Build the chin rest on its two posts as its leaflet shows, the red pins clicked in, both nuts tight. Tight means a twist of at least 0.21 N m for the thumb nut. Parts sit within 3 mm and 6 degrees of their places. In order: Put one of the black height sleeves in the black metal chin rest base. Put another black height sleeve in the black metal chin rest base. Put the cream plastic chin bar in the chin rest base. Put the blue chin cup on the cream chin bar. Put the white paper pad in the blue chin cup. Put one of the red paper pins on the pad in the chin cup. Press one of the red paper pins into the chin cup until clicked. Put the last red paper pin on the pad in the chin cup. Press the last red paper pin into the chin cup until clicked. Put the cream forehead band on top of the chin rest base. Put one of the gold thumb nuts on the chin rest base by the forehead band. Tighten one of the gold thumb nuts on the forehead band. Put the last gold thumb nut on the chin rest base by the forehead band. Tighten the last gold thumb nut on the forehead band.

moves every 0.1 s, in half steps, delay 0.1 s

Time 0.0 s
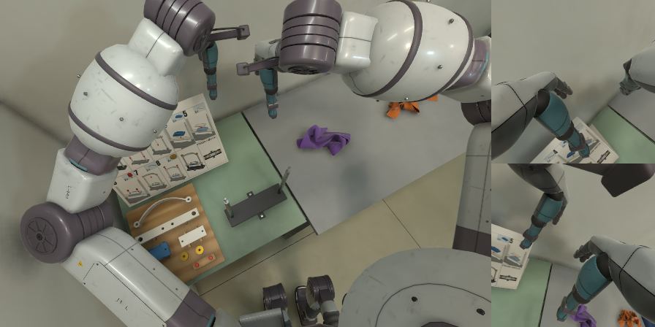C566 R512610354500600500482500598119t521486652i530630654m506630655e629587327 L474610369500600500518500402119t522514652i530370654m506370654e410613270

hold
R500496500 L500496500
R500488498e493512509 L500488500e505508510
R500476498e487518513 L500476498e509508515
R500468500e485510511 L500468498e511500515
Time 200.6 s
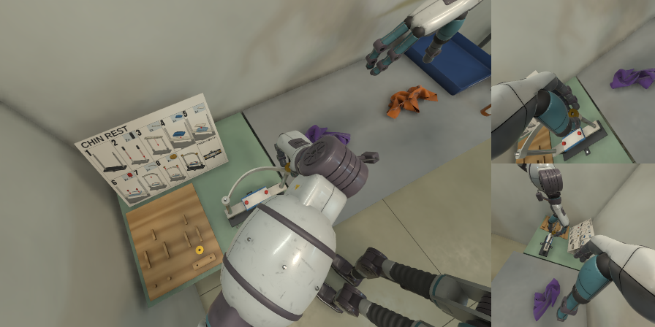C566 R595599364500600500402500478119t521486652i530630654m506630655e726580373 L529641313500600494524494403016t523463652i534427654m508426654e479602191

L500500500502582498500e493468468
L500500500502558498500t499475492m500512495
hold
L500498500500506498500t496479493i498511496m500509496
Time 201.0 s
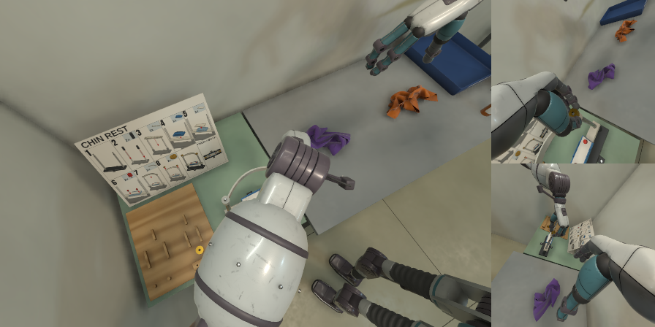C566 R595599364500600500402500478119t521486652i530630654m506630655e726580373 L528641313498600495483494402015t525462652i534426654m508427653e478598187

Lt495482494i498510496m500507496
Lt495479493i497512496m500509496
Lt496476491i497513495m500511495
hold
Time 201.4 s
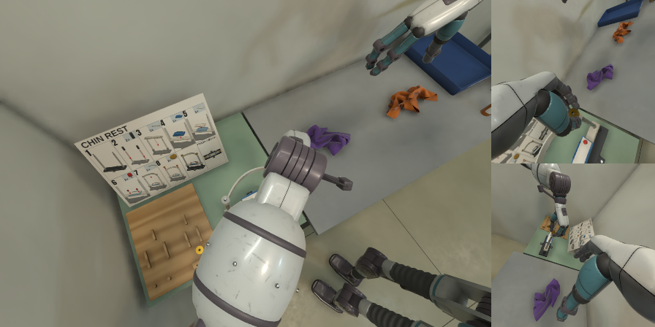C566 R595599364500600500402500478119t521486652i530630654m506630655e726580373 L528641313498600494482494402016t524462652i534426654m508426653e478598187

L500500500500524500500e498482502
L500500500500558500500
L500500500498576500500t497476492
L498500502498582500500
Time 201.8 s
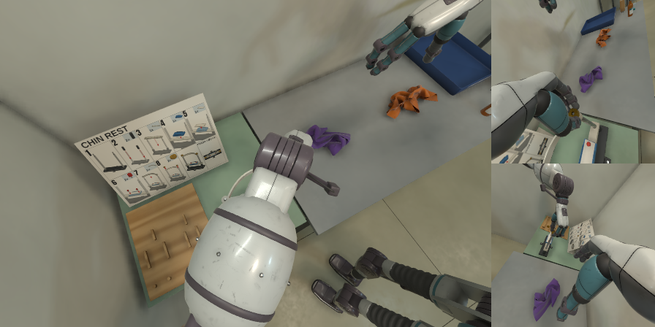C566 R595599364500600500402500478119t521486652i530630654m506630655e726580373 L528641313496600495450494414015t523461652i534425654m508427653e478596189

L500500502500576498500t496479493i498513496m500509496e502506544
L500500500500544498500t496477492i498515495m500509496
Lt495476492
Lt494476491
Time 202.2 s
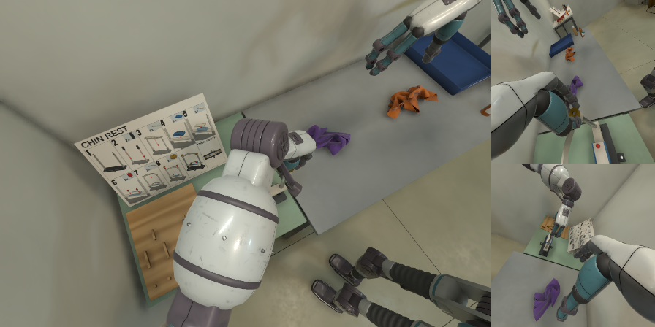C566 R594599364500600500402500478119t521486652i530630654m506630655e726580373 L528641313495600497424494436015t525462652i535425654m508428653e478597194

L502500500498502500500
hold
hold
L502500500500494502500t495484495i498510497m500505498
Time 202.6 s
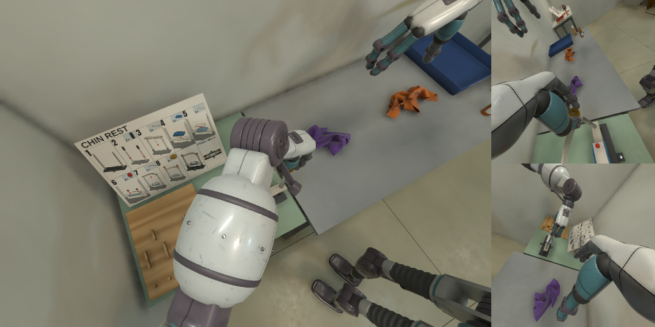C566 R594599364500600500402500478119t521486652i530630654m506630655e726580373 L528642313495600496424494436015t524462652i535425654m508428653e478597195

L502500500500488502500t499496499i499502499m500501499
L502500498500492500500t500501500i500499500m500499500
L500500500500492500500
L500500500500466500500t500501500i500499500m500499500
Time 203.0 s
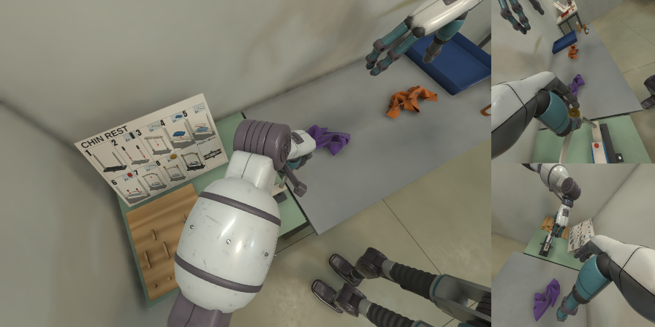C566 R595599364500600500402500478119t521486652i530630654m506630655e726580373 L528641313495600496429494430018t525464652i535423654m508427653e478597193

L502500500500438500500i500499500
L502500498500424500500t500503500i500496500m500496500e499502466
L502498498502420500500t499507500i500491500m500489500e508542479
L500500500502418502500t498508500i499492500m501488500e512560495
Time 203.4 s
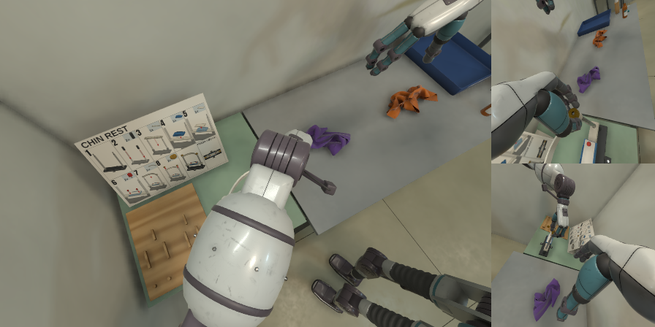C566 R595599364500600500402500478119t521486652i530630654m506630655e726580373 L528641313498600494473493404026t524467653i535419654m508422654e479599188

L498500502502416502500t498504500i499495500
L500498502502416502500t498499501i499499500m501497501
L502498502500414502500m500501501
L502500500500432502500t499496500i500503500
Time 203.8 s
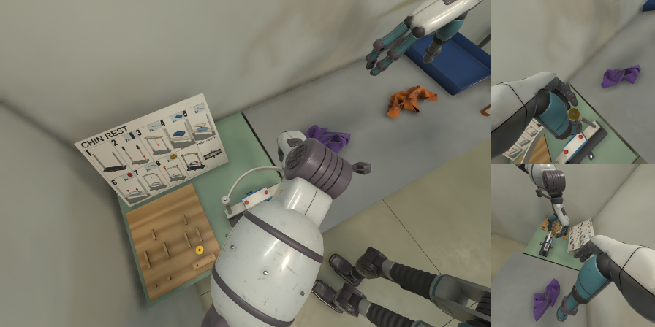C566 R595599364500600500402500478119t521486652i530630654m506630655e726580373 L528641313502600494536494407036t522470653i534414654m509414654e480606193

L500500502500466504500t500494500i500505500m500505500
Lm500505500
Lt500496500i500505500m500505500
Lt500496500i500505500m500505500
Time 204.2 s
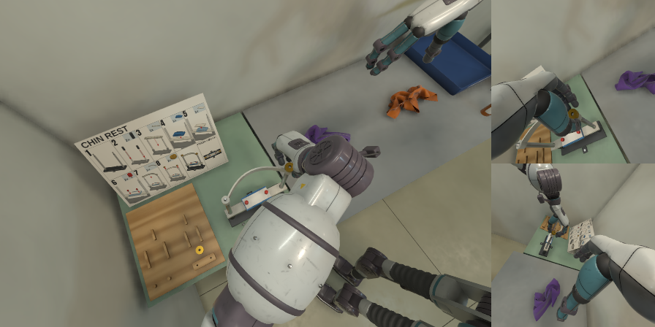C566 R595599364500600500402500478119t521486652i530630654m506630655e726580373 L528641313502600495549495413026t522465653i534420654m509419655e481607196

Lt500501500i500505500m500505500
Li500505500m500505500
Li500505500m500505500
L500500500t500494499i499502500m500502499
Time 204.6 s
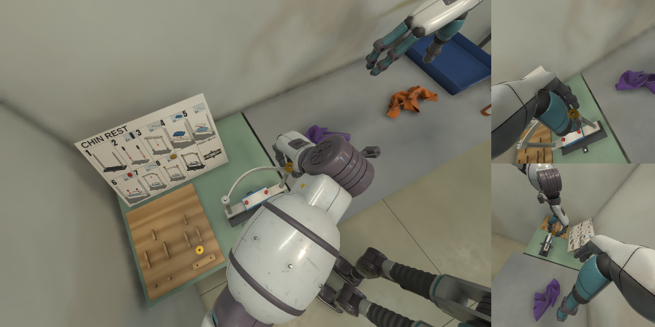C566 R595599364500600500402500478119t521486652i530630654m506630655e726580373 L528641314501600495549495413022t522466653i534425655m509424655e481607196

Lt501482495i498506497m500507496
Lt502471491i498511495m499511494
Lt503469490i498513495m499513494
Lt501477493i499511497m499511496
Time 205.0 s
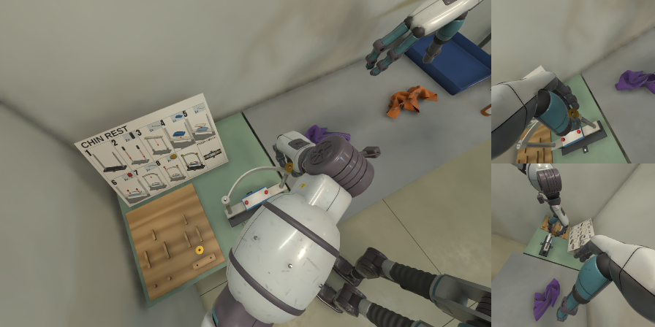C566 R595599364500600500402500478119t521486652i530630654m506630655e726580373 L529642313501600495549495413017t522462653i534426654m508424654e481607196

Lt501480494i498509497m500510496
Lt501479493m500511495
Lt501476492i498511496m500512494
Lt501479493i498510496m499511495
Lt501476492i498511496m499512495
Lt501473490i498512495m499513494
Lt502471490i498513496m499514494
hold
Lt501472490
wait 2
L498500498500538500500
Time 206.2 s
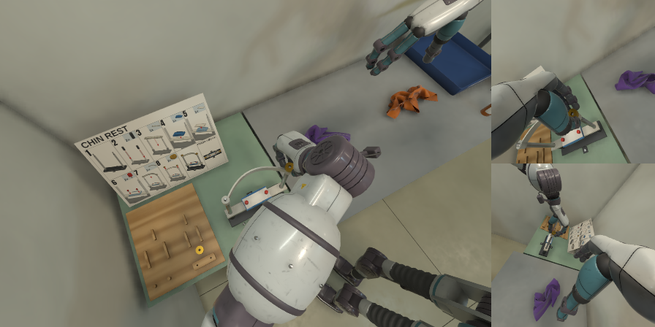C566 R595599364500600500402500478119t521486652i530630654m506630655e726580373 L529641313501600495549495413016t522462653i534427654m508424654e481607196

L498500498498576500500e494478450
L498498500500588498500e492466455
L498498500500586498500e493466468
L500498502502558498500t495473490i497513495m501511495
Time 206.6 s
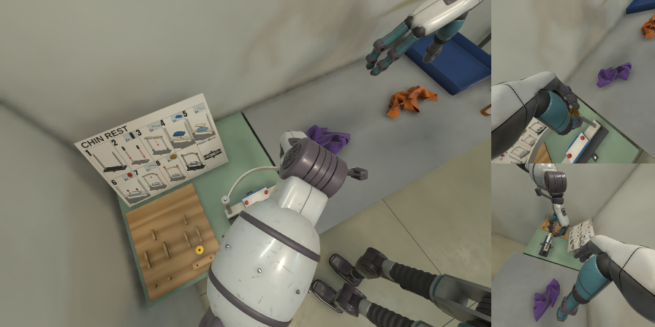C566 R594599364500600500402500478119t521486652i530630654m506630655e726580373 L528642313497600494493494400014t528460653i534424655m507428653e479601188

L502498502502524498500t494474491i497516494m501509496
Lt492474490
hold
Lt490474490m500507496
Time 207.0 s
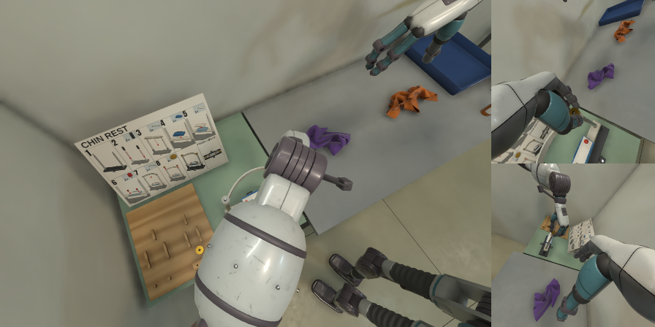C566 R594599364500600500402500478119t521486652i530630654m506630655e726580373 L528642313498600495483494402014t529461653i534424655m508429653e479601187

hold
L506498501500504500500
L504500502498530500500t489474490
L504500502498562498500
L504498502500554498500
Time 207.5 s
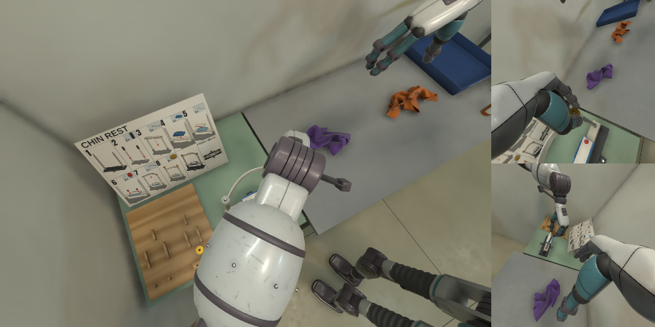C566 R595599364500600500402500478119t521486652i530630654m506630655e726580373 L528642313497600494469493405014t528460653i534424655m508428653e479601188

L504498502500526498500
L506498499500508500500t488474490
hold
hold
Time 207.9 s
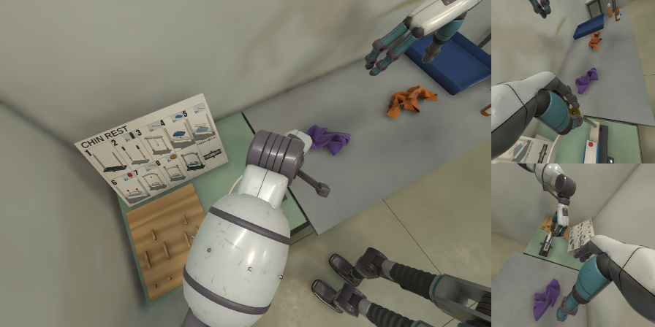C566 R594599364500600500402500478119t521486652i530630654m506630655e726580373 L528642313496600495454494411014t528461653i534423655m508429653e479601189

Lt495485495i498511496m501504498
Lt498497500i500502500m500501500
Lt500501500i500499500m500499500
hold
L506500499i500499500m500498500
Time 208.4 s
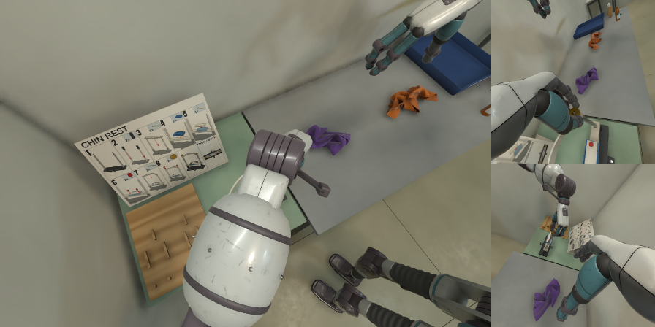C566 R594599364500600500402500478119t521486652i530630654m506630655e726580373 L528641313496600495453494412018t529463653i534422655m507428653e479601189

Lt499500500i500499500m500498500
Lt498503500i500496500m500495500
Lt495504500m501490501
Lt493504500m502490501
hold
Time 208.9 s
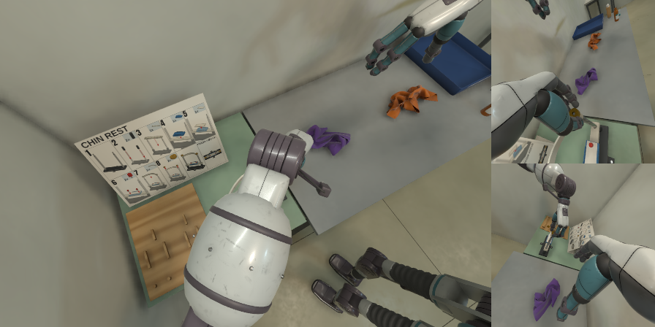C566 R595599364500600500402500478119t521486652i530630654m506630655e726580373 L528641313496600495453494412026t526466653i534418655m508421654e479601189

Li499499500
L500498500t499504500i499495499m500496500
L498488498t499502500i500498499m500499500
L494466497500498500500t499504500i500496500m500497500e494476497
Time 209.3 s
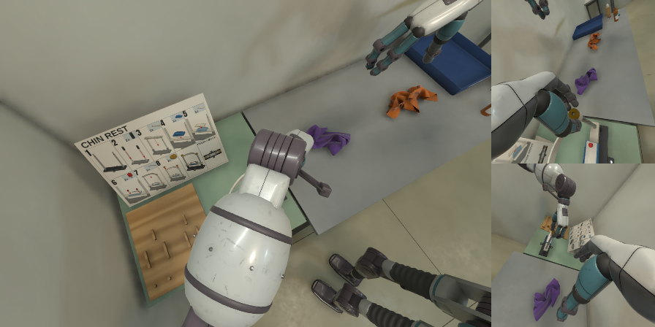C566 R595599364500600500402500478119t521486652i530630654m506630655e726580373 L528641313496600495453494412034t522469653i533415655m509415654e479601189

L479454490500490500500t500502500
L454458474500480500500
L430472460502470500500i500499500
L416486453504464500500
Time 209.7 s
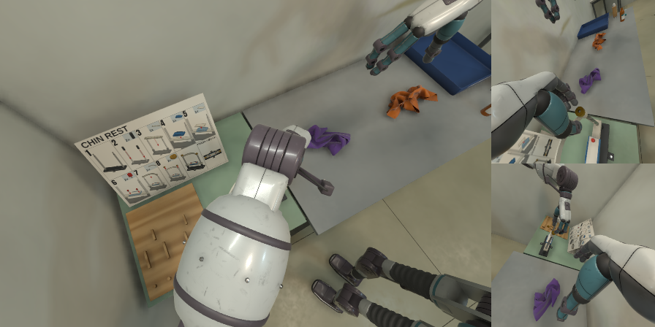C566 R595599365500600500402500478119t521486652i530630654m506630655e726580373 L521633309497600495462494408038t522471653i534413655m509413654e478595180

L411498452502462500500
L411502452502462500500e511484421
L414502453502462502500
L412502454502462502500
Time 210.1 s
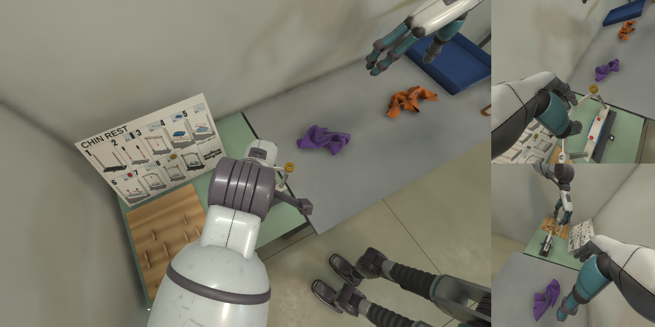C566 R594599364500600500402500478119t521486652i530630654m506630655e726580373 L502632299499600497490496401039t522472653i534412655m509413654e481593163

L411502452502462502500
L411502450502462502500
L415504451502462502500e517486444
L420510455502462502500
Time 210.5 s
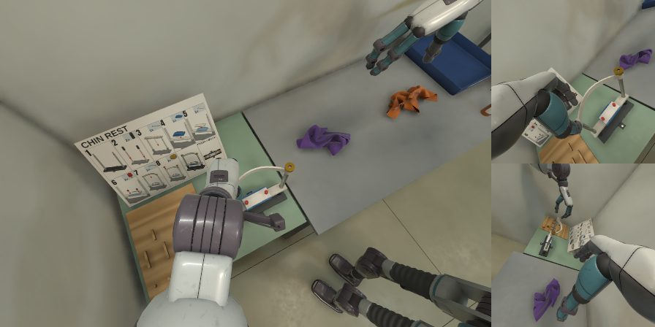C566 R595599364500600500402500478119t521486652i530630654m506630655e726580373 L483632288499600498519498402039t522472653i534412655m509413654e484591149

L426518456502462502500
L436530459502462502500
L447540463500462502500
L457552466500462502500
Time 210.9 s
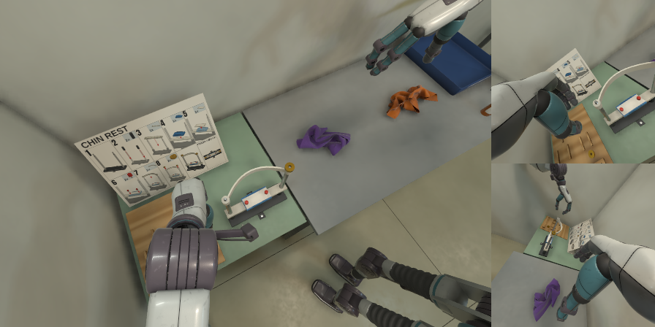C566 R595599364500600500402500478119t521486652i530630654m506630655e726580373 L468637279499600500546500411039t522472653i534412655m509413654e488591141

L467564471500462502500
L480576474500462502500e509518485
L486584475500462504500e507522491
L490588477500462504500e504526502
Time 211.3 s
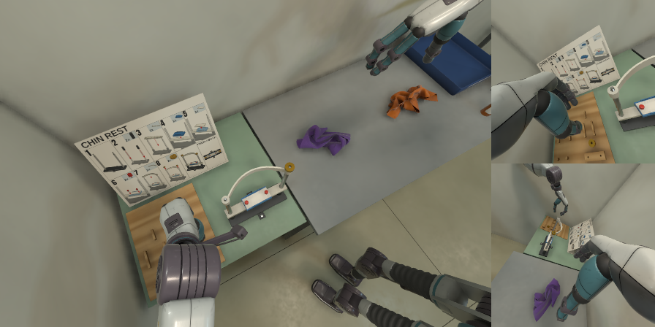C566 R595599364500600500402500478119t521486652i530630654m506630655e726580373 L461651272499600500569501428039t522472653i534412655m509413654e490595138

L492590477500462502500e503530506
L492590477502462502500e503532510
L492590479500462504500
L492588479500462504500
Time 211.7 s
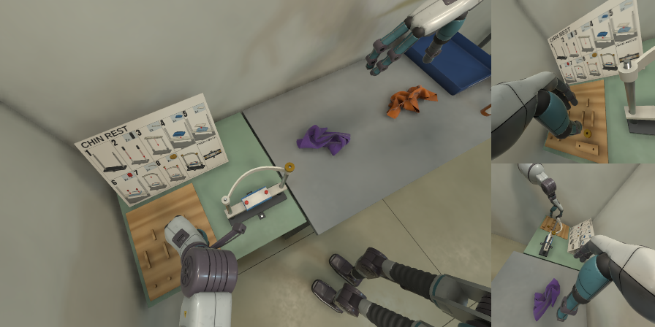C566 R595599364500600500402500478119t521486652i530630654m506630655e726580373 L459670267498600501587502451039t522472653i534412655m509412654e491602139

L492586479500464502500
L494576480500468502500
L497562486500474502500
L497544490498482502500
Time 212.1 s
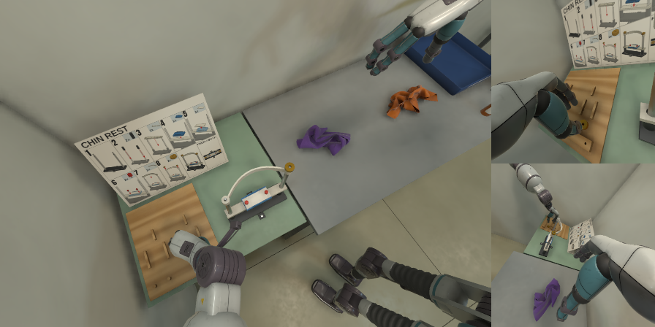C566 R595599364500600500402500478119t521486652i530630654m506630655e726580373 L457687263496600501597504475039t522472653i534412655m509412654e491610142

L497528494498488502500
hold
hold
L500500500500500500500
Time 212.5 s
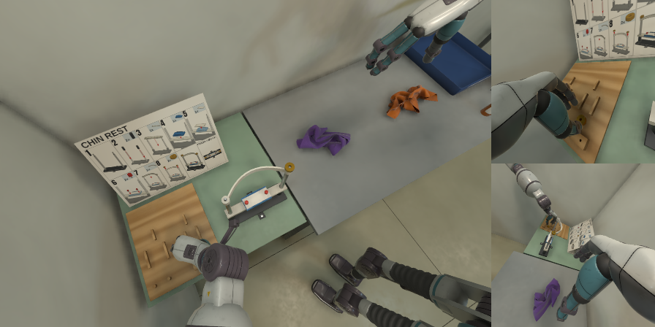C566 R595599364500600500402500478119t521486652i530630654m506630655e726580373 L456692261495600500598505482039t522472653i534412655m509412654e491612144

hold
hold
hold
L502514502t500498500i500503500m500502500e498498504
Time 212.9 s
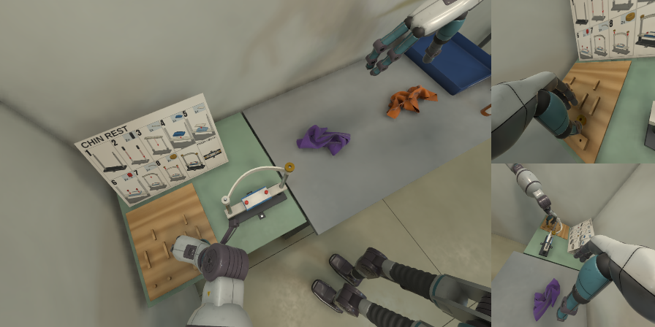C566 R595599364500600500402500478119t521486652i530630654m506630655e726580373 L456692261495600500598505482039t522472653i534412655m509412654e491612144

L502530500500500498500t500495499
L500536500t500498500i500502500m500501500
L502538500t500497500i500502500m500501500
L502530500t500493499i500504499m500503499
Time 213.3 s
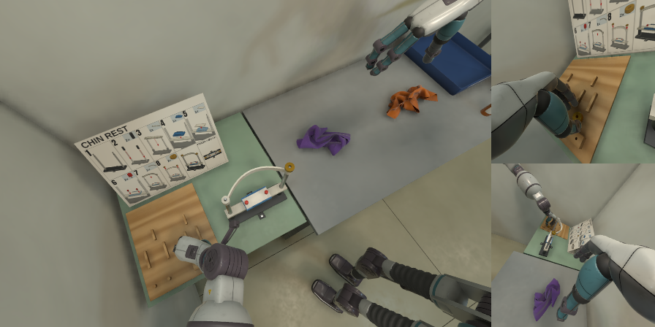C566 R595599364500600500402500478119t521486652i530630654m506630655e726580373 L456699261496600500598504482034t522469653i534415655m509414654e492614145

L502522500t500499500i500504500m500503500
L500510500t500497500i500505500m500504500
Lt500498501m500504501
L498500500i500505500m500504500
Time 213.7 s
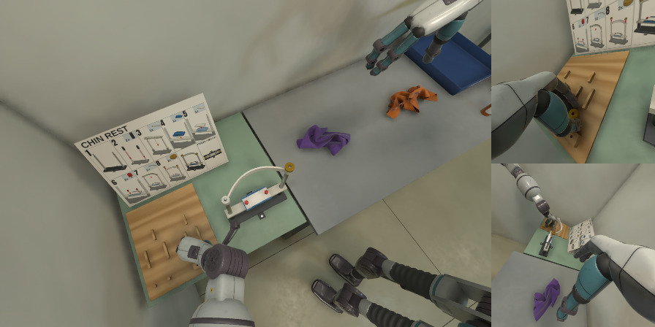C566 R595599364500600500402500478119t521486652i530630654m506630655e726580373 L457702262496600500598504482025t522465653i534420655m509419654e492616146

Lt500496500i500505500m500505500
Lt500495500i500505500m500505500
Lt500499500i500505500m499500500
Lt500494498i500502499m500502499
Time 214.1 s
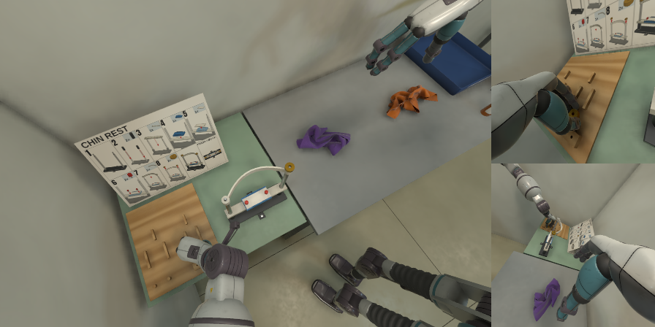C566 R595599364500600500402500478119t521486652i530630654m506630655e726580373 L456702262496600500598504482020t522463654i534425655m509422655e492616146

Lt501487496i499505498m500505497
Lt501483495i499506497m500507497
Lt501488497i499505498m499506498
L500496500t501488497i499506498
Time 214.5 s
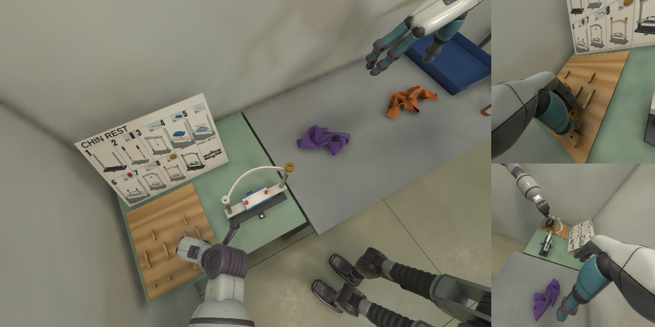C566 R595599364500600500402500478119t521486652i530630654m506630655e726580373 L456702262496600500598504482017t522461653i534425654m509422654e492616146

L500480500
L500460500t501487497m500507498
L500438502
L499422506500498500500m500507497e490468495
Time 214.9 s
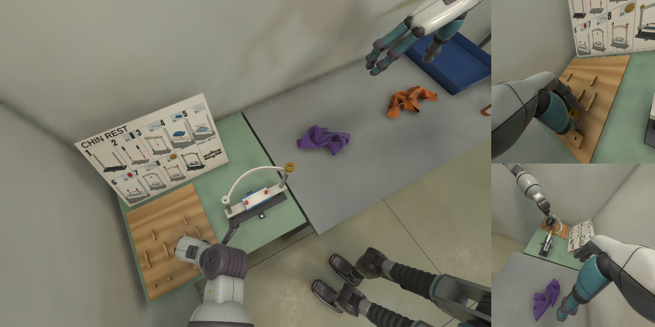C566 R594599364500600500402500478119t521486652i530630654m506630655e726580373 L457694262496600500598504482017t522461653i534425654m509422655e492613144

L497408508t501485496i499507498e488464501
L495400512500496498500t501484495m500508497e488468503
L493396515500496498500t502483495i498508498e489470509
L493398515498496498500m500509497e487472513
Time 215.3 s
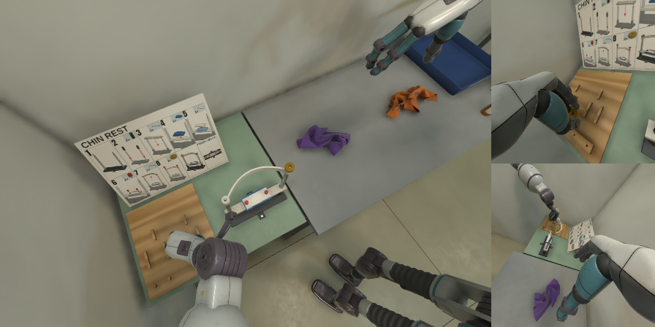C566 R595599364500600500402500478119t521486652i530630654m506630655e726580373 L456674264496600500599504485017t522461653i534425654m509422655e489606145

L493394515498496500500e487470515
L495398514500496500500m499509496e487472515
L495398516500494500500e486474521
L500400520498494500500e483476530
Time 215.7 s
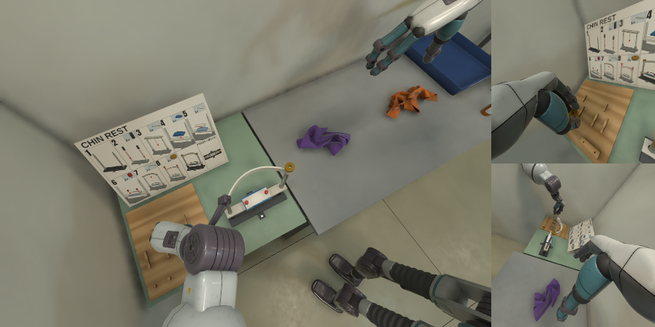C566 R595599364500600500402500478119t521486652i530630654m506630655e726580373 L455651267496600500599504488017t522461653i533425655m509422654e487600148

L517406531498492500500
L536420543500486498500
L557442555500482500500
L572464562498482500500e477506600
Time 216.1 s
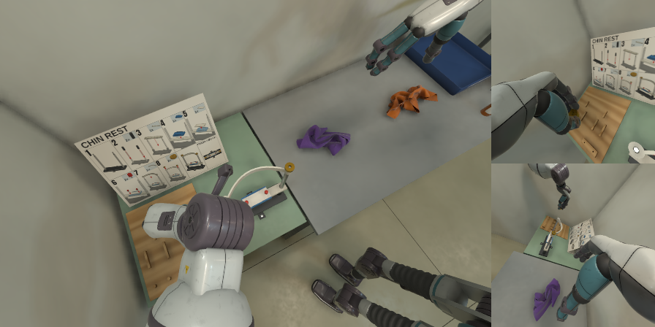C566 R595599364500600500402500478119t521486652i530630654m506630655e726580373 L462634275496600501600504498017t522461653i533425655m509422654e482598161

L580486561498484500500e481498602
L579498557498486500500e482472594
L570512546498490500500e485458578
L557518535498494500500e489458559
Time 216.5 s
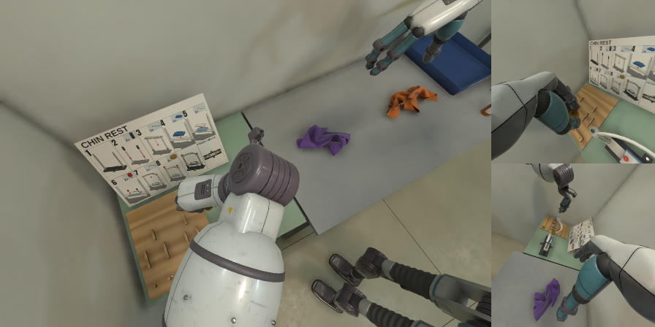C566 R595599365500600500402500478119t521486652i530630654m506630655e726580373 L478633287496600500600504508017t522461653i533425655m509422654e478593179

L542520522500496498500e494472541
L527512514500498498500e496482524
L512510505e499492512
hold
